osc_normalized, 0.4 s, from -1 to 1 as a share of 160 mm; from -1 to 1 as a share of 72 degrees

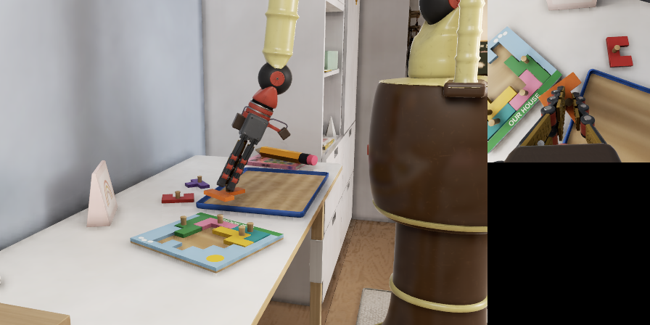R 498 277 91, 37 21 -90, 51 -86 1, 12. Camera -53 1347 400, 42 -88 -22, -91 -42 -1

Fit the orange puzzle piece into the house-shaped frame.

[-0.076, 0.308, 0.001, 0.002, 0.002, -0.311, 0.90]
